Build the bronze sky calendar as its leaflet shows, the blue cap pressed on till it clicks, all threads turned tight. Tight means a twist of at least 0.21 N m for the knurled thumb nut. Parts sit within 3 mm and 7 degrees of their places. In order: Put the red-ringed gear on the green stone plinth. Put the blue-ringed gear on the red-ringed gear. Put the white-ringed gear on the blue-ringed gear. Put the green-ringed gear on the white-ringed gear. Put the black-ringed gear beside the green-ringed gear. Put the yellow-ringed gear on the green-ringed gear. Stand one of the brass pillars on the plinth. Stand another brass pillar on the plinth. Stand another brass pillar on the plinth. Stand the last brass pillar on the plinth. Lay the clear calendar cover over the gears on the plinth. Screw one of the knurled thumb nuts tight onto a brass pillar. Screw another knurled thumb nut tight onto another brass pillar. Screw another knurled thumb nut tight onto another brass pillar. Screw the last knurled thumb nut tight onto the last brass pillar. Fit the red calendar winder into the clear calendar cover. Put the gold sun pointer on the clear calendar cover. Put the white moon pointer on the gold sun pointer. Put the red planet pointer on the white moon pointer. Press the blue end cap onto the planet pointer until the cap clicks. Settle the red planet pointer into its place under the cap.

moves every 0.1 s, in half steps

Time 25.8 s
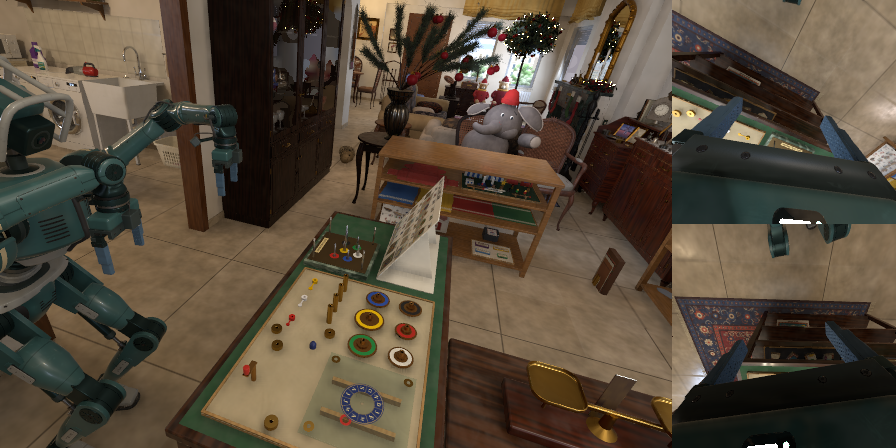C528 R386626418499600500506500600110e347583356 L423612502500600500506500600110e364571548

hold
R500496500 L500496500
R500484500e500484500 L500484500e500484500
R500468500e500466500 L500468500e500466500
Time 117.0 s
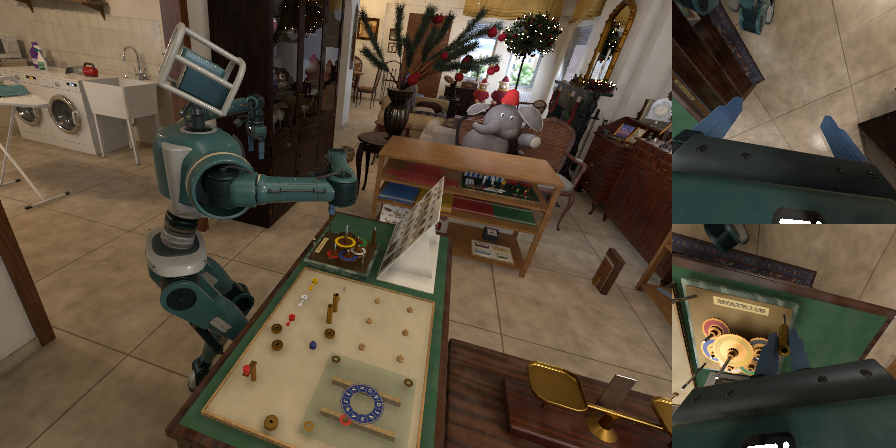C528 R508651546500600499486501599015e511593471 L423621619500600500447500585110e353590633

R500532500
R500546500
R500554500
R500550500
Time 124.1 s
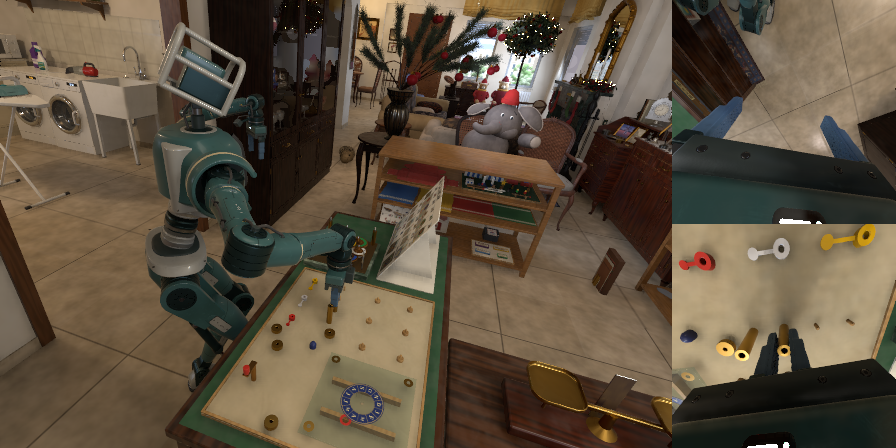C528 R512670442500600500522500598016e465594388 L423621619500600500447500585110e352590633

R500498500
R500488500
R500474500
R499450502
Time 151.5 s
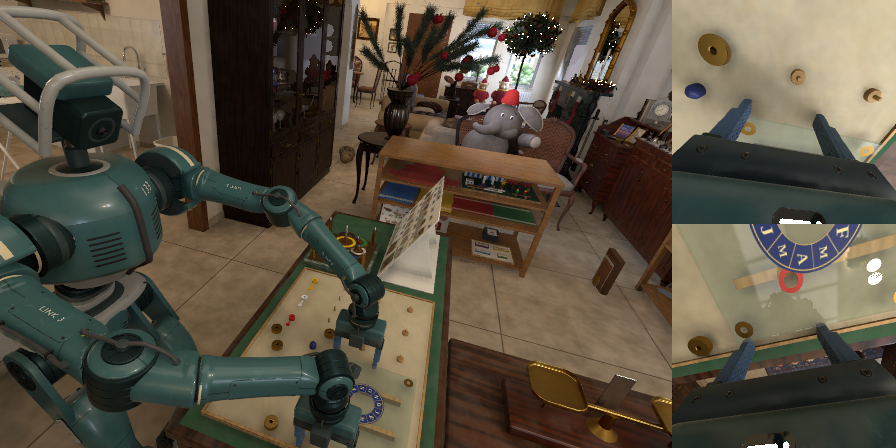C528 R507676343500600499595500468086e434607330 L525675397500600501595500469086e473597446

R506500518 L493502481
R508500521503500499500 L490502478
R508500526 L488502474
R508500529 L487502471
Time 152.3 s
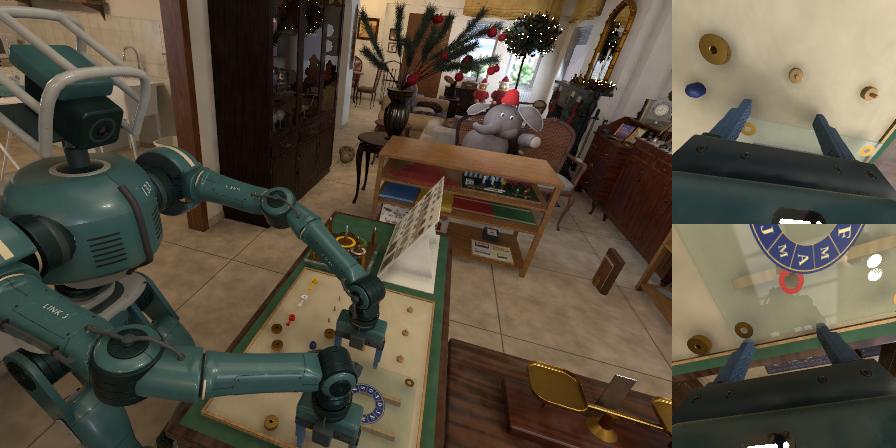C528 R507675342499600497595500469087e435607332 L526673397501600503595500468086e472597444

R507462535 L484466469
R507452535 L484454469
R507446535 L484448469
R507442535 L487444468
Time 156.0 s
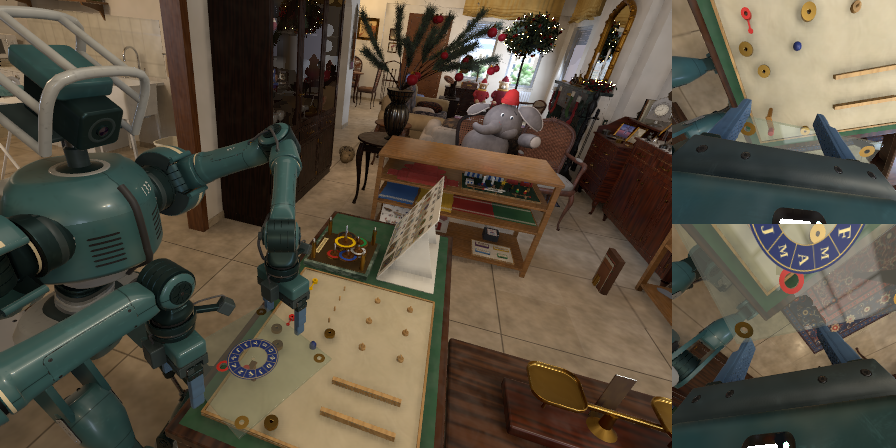C528 R443641349499600498575500434087e398592290 L481640391503600503575500433087e469562461

R501496522506494494500 L473496474
hold
hold
hold
B500501501
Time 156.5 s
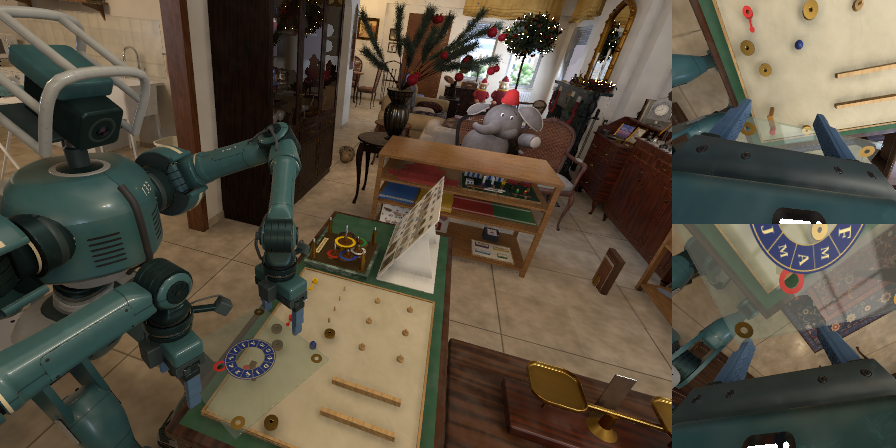C528 R442641349498600497575500433087e398592290 L480640391503600503574500433087e469562461

B500505502
B501509504
B502514506
B502519508
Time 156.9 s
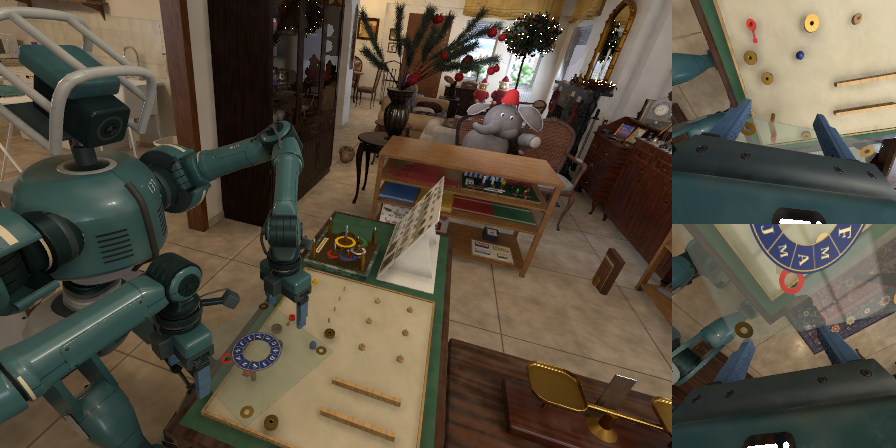C528 R445641354498600497576500435087e401592294 L482640397503600504575500434087e470562465

B502523510
B503526512
B503529513
B503532514
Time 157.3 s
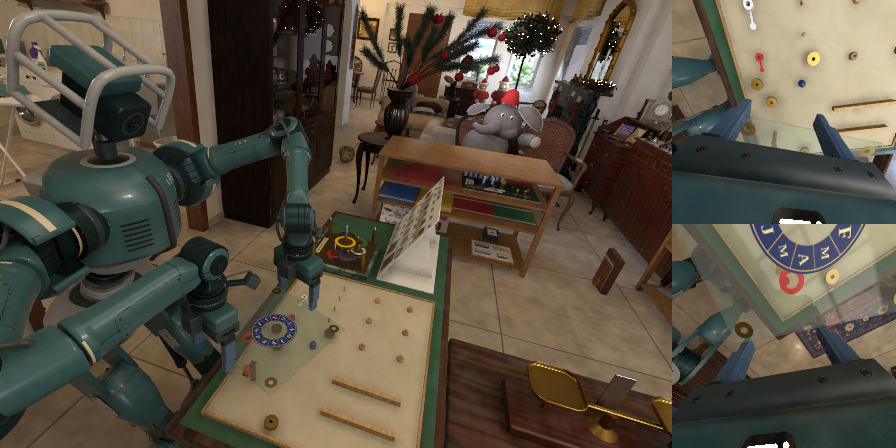C528 R452641368498600497578500437087e410592305 L488640412503600504578500437087e473562479

B503534515
B503535516
B503536516
B504537516
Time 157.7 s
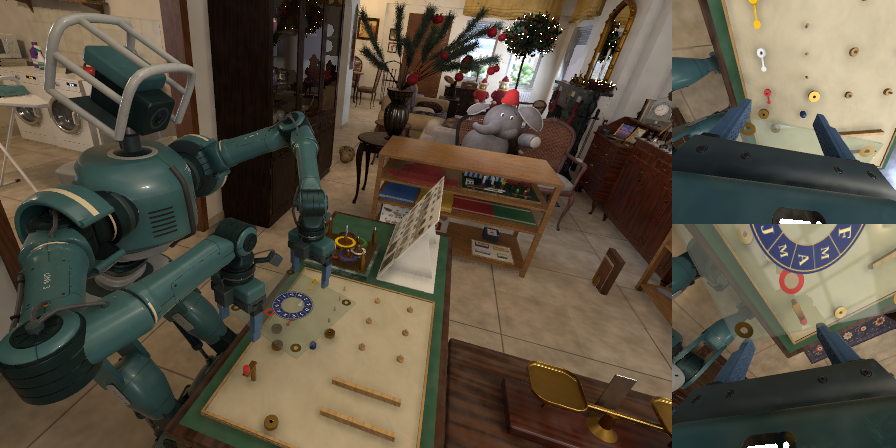C528 R460641387498600497581500441087e421592322 L494640433503600504581500441087e476562499

B504536516
B503535516
B503533515
B503531514
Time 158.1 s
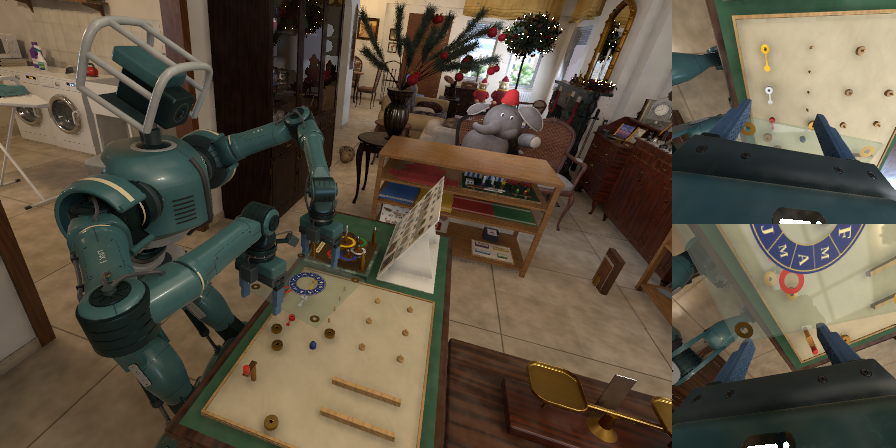C528 R468641405499600497584500445087e432592339 L499640453503600504583500445087e478562518

B503528512
B502525511
B502521509
B502517508
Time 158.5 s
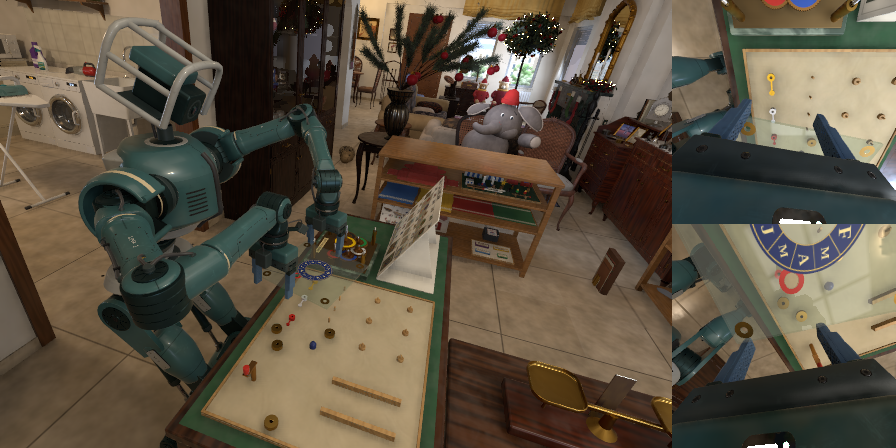C528 R472641417499600497585500448087e439592352 L502640466503600504585500447087e479562532

B501512506
B501507503
hold
B501503501
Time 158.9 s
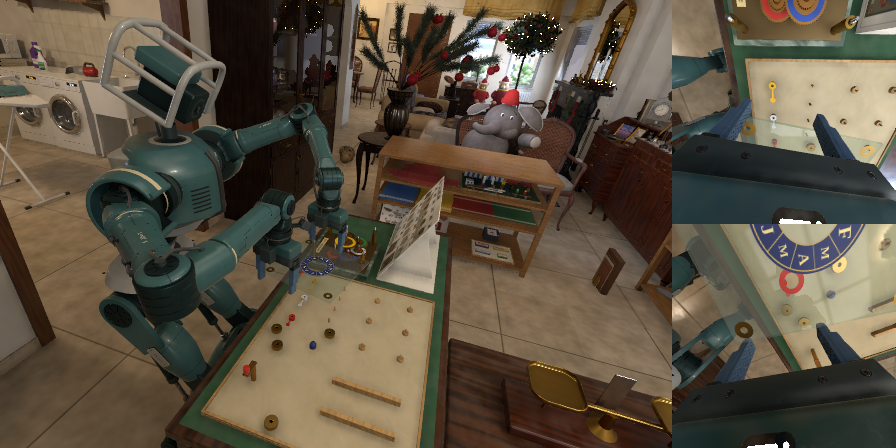C528 R473641422499600497586500449087e441592356 L503640471502600504586500448087e479562537

B502507504
B503512506
B505517508
B506522510
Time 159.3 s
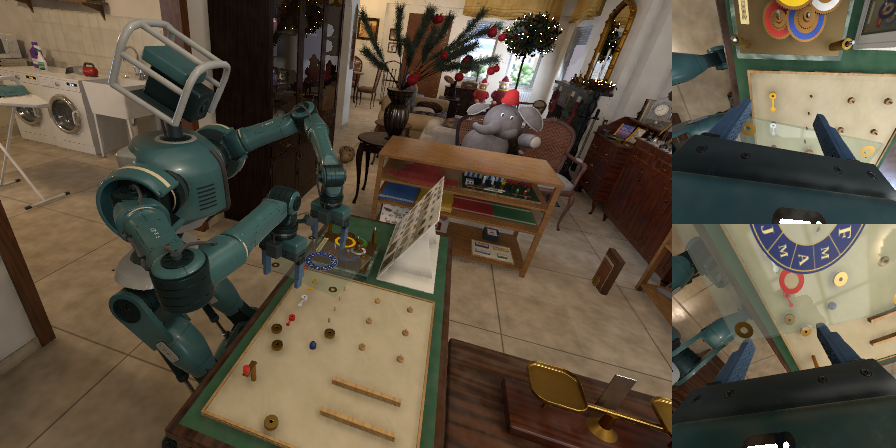C528 R477641429499600497587500450087e445592361 L505640478502600504587500450087e480562543

B507525511
B508529513
B509532515
B510533515
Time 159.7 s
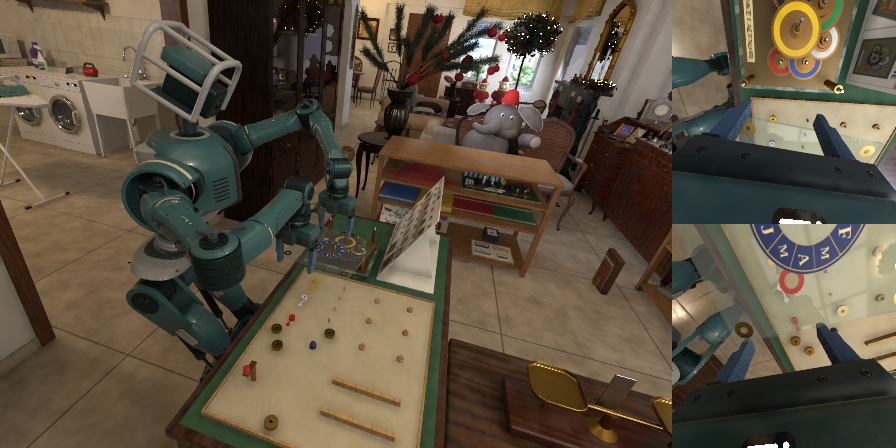C528 R484641445499600497589500454087e454592375 L510640496502600504589500454087e482562558

B510535516
B511537517
B511536517
B510536517
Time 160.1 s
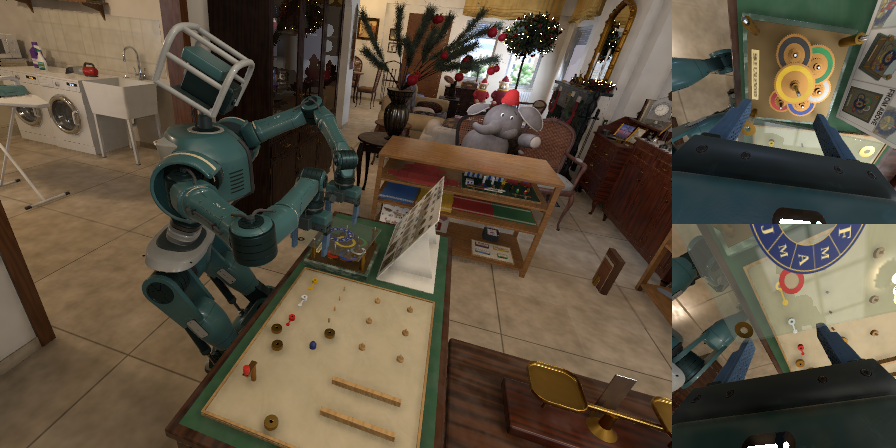C528 R492641466499600497591500459087e466592394 L516640518502600504591500458087e484562578

B509535516
B509533515
B509530514
B508528513
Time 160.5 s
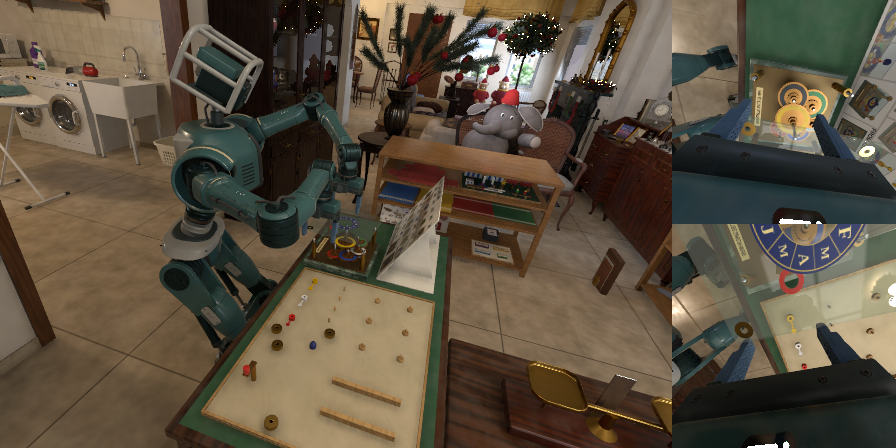C528 R498641484499600497593500463087e475592412 L519640537502600504593500463087e485562597

B507525511
B506520510
B505515508
B504511505
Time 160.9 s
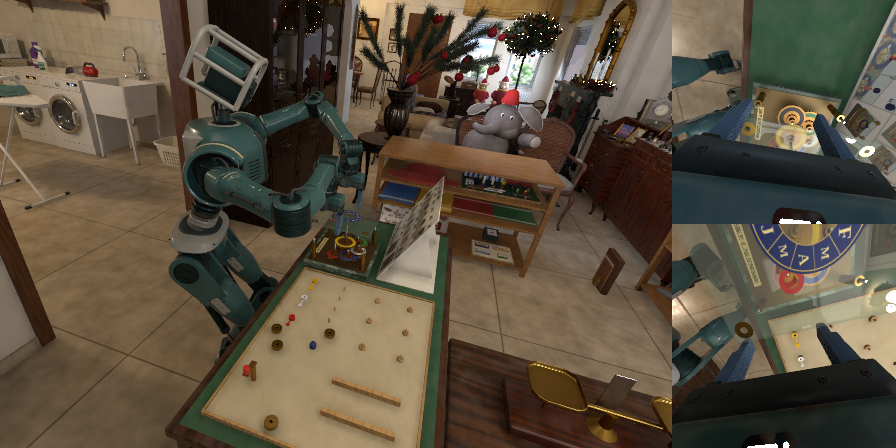C528 R501641495499600497594500466087e481592424 L521640549502600504594500465087e485562609

B502507502
hold
hold
hold
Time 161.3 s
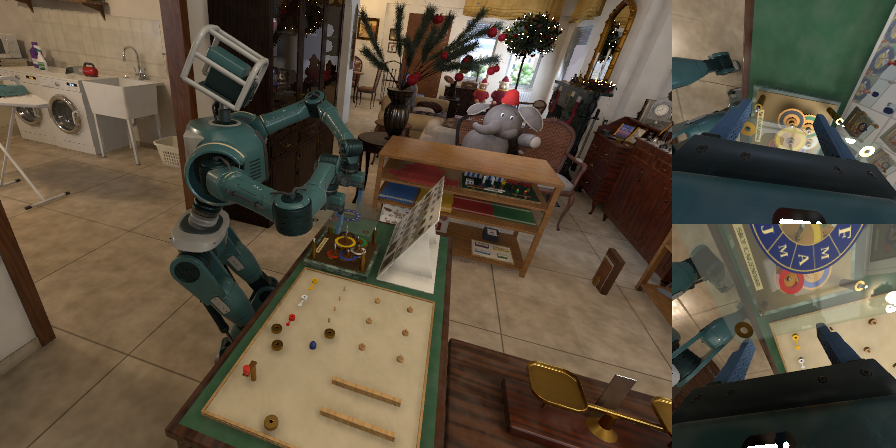C528 R501641496499600497594500466087e482592426 L521640550502600504594500465087e485562611

hold
hold
hold
R503500523 L493500470
R503504523 L493504470
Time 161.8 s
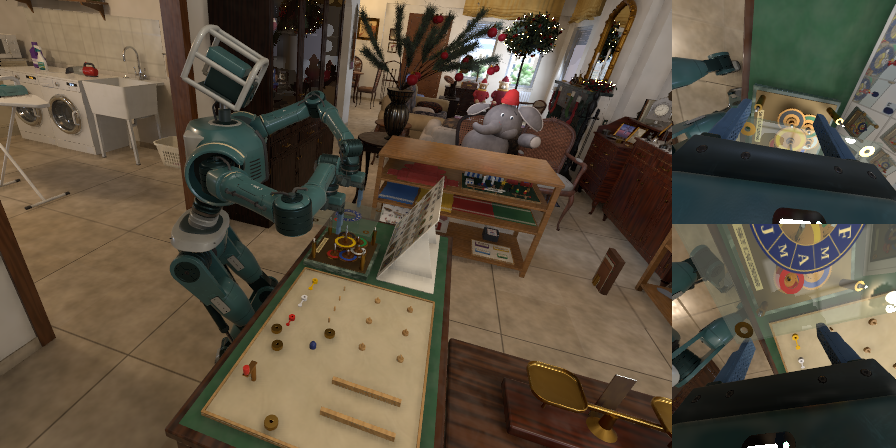C528 R501641496499600497594500466087e482592426 L521640550502600504594500465087e485562611

R504512521508492498500 L490514470492490502500
R505520519 L488520469
R505524519509492496500 L491524469490490501500
R505524519509490496500 L489524468490490501500
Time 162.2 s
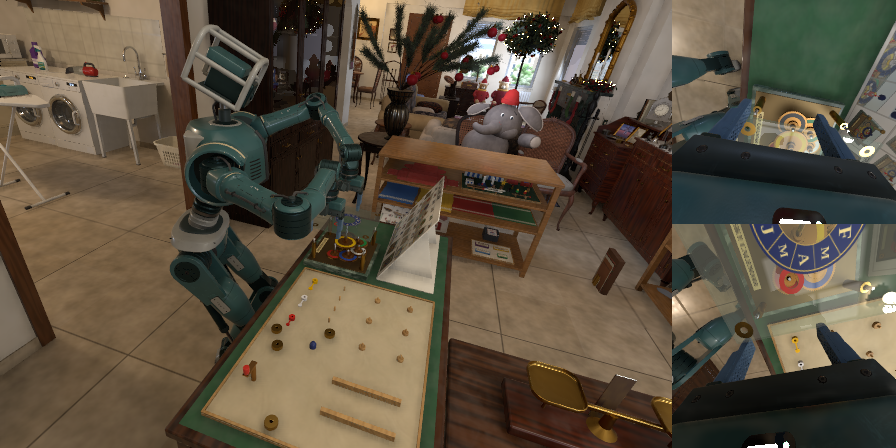C528 R501646496499600497595500467087e481594425 L520645550501600504594500467087e486564610

R504524521 L490524470
R503524523 L493526470
R504522524 L493526470490492501500
R503522525 L493524473
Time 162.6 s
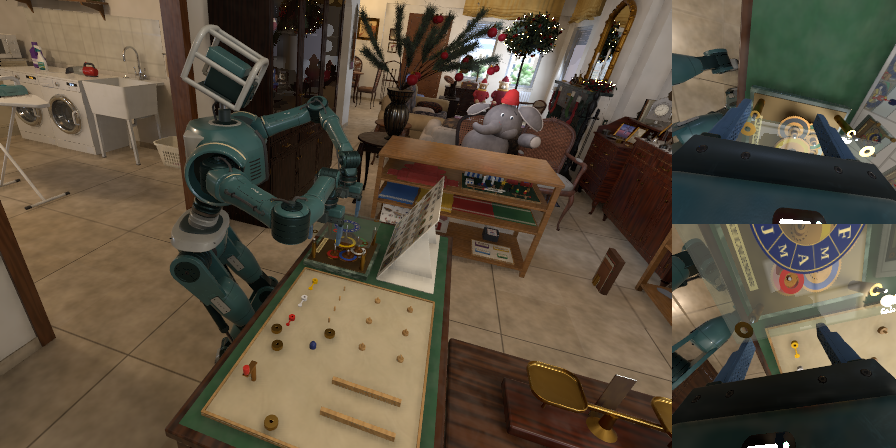C528 R502652495499600497595500469087e481597425 L520651549501600504595500468087e488567609

R503514525 L493514473
R503506525 L493506473
R503502525 L493502473
hold
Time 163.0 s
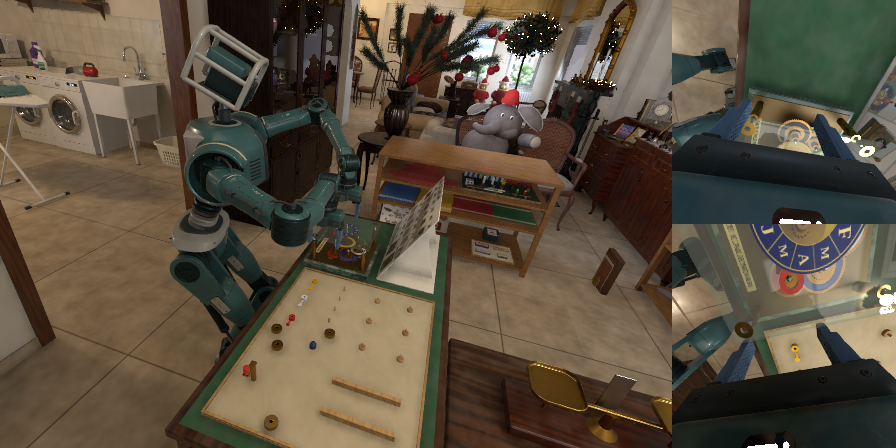C528 R502655495499600497595500469087e481598425 L520654549501600504595500468087e488568609

L493498473
hold
hold
R503498525 L494500471492494502500
R503502525508496498500 L496504472
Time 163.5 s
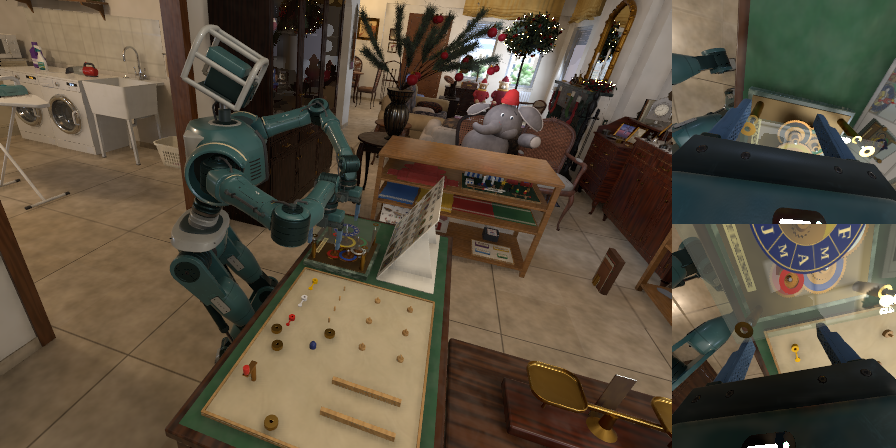C528 R502655495499600497595500469087e481598425 L520654549501600504595501468087e488569609

R503504525 L495506469
R503506525 L494506471
R503506525 L494506471
R503504525 L494506471
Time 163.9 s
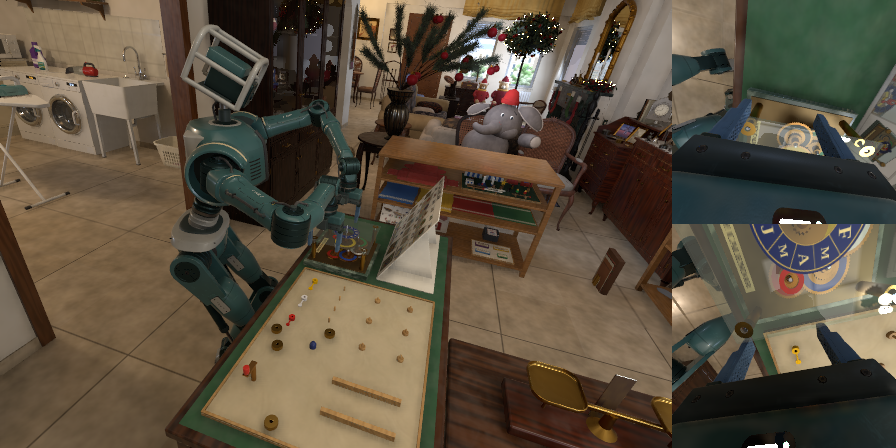C528 R502658495498600497595501468087e481599425 L520656549500600504595501468087e489570608

R503504525 L494506471
R503506525 L494506471490494501500
R503506525 L494506471
R503504525 L493506473
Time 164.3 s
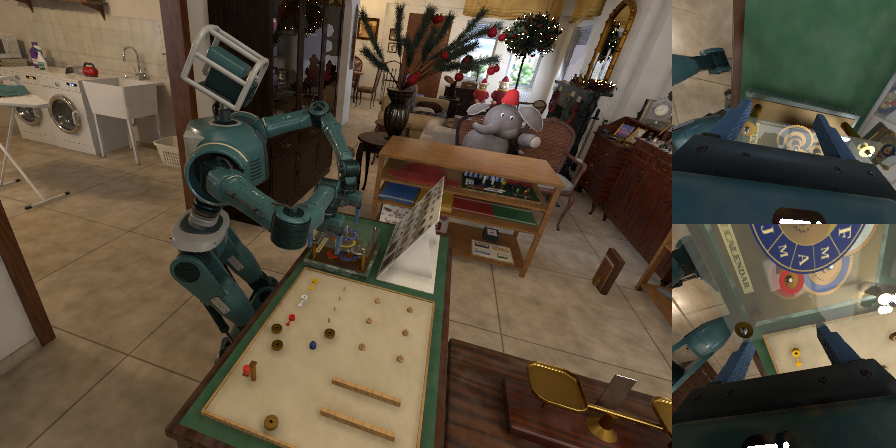C528 R502659495498600497595501468087e481600425 L520658549500600504595501468087e489571608

R503504525 L493506473
R503508525 L493510473
R502500501500500500500 L502500501500500500500
hold
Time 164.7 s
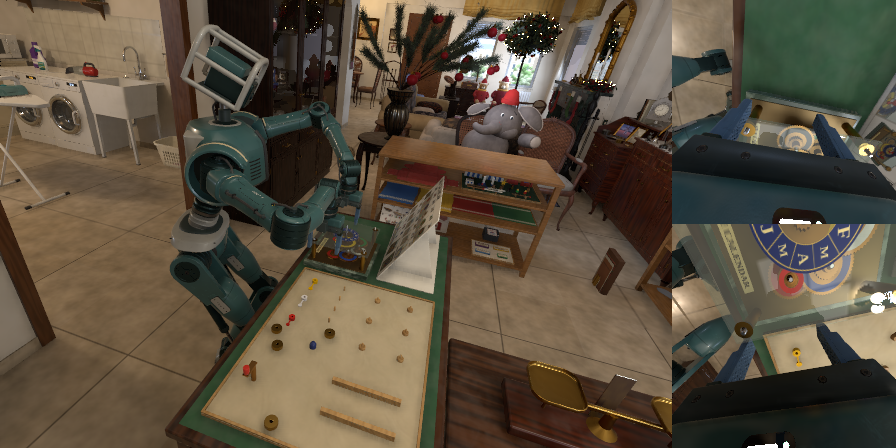C528 R502659495498600496595501468087e481600425 L521658550499600505594502466086e489571608

R502500501
L499500497
hold
hold
R500500500500500500462 L501500503
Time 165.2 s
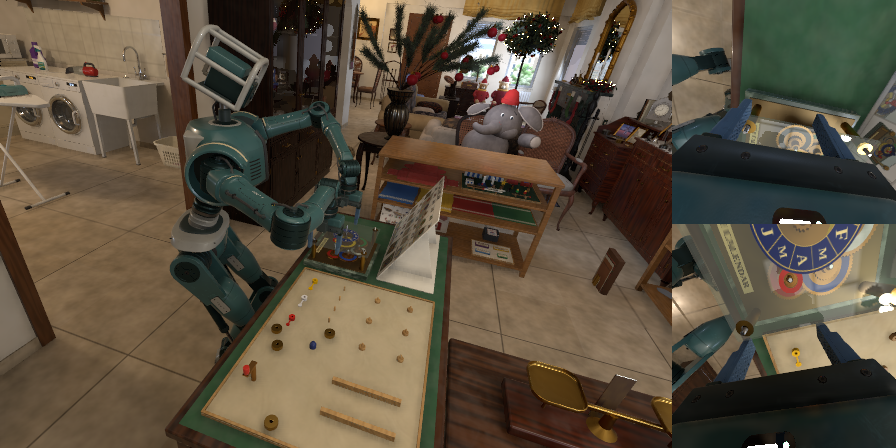C528 R502659495498600497595501468087e481600425 L520658549500600504595501468086e489571608

R498500496 L501500505
R497500489 L503500511
R496500484 L505500515
R495498485 L507498516
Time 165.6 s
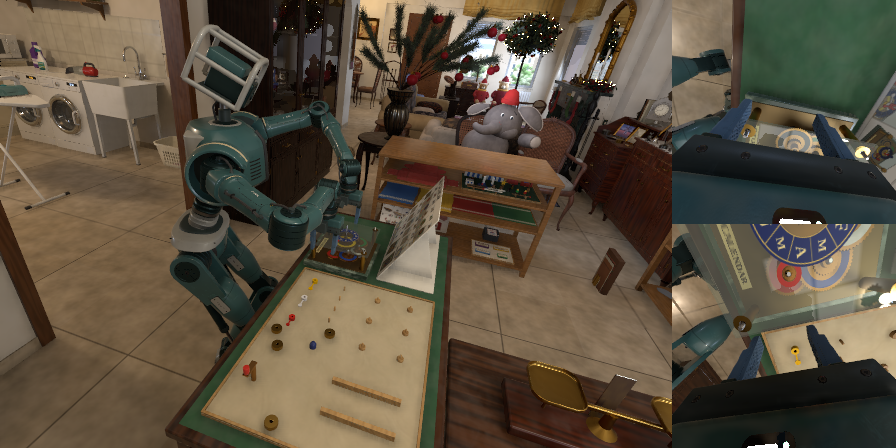C528 R501659493498600497595501468057e479600423 L521658551500600504595501468086e489571609

R496490491 L503490511
R499478495 L500478504
R500458493500498500500 L498456503
R502444485500496500500 L494436510
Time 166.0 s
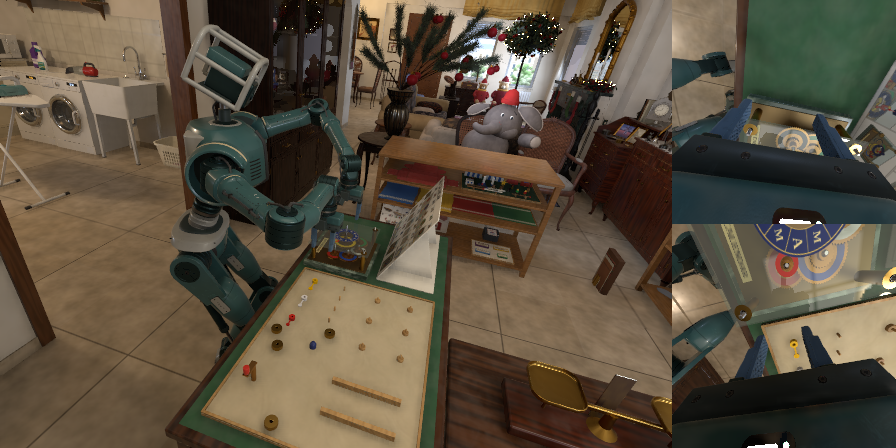C528 R501654491498600497595501469049e478598422 L521653553500600504595501468086e487568612

R505456454500486500500 L478434536
R509478419500476500500 L464442563
R509500405501470498500 L455456578497500501500
R509512405501468498500 L451466585
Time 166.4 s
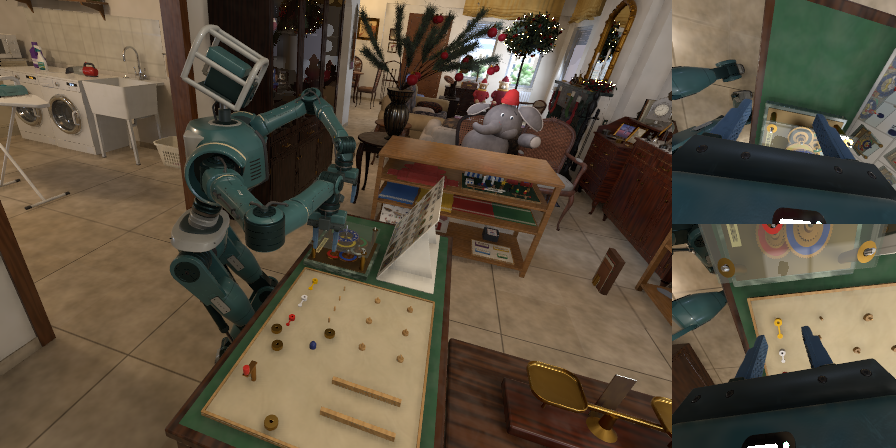C528 R502649476499600498599501484049e466595412 L514640565501600503595500468086e479561626

R509518412500466500500 L450472586
R511518417500464500500 L449474588499500502500
R508518421500464500500 L449476588
R509518424500466500500 L449476588e418506577
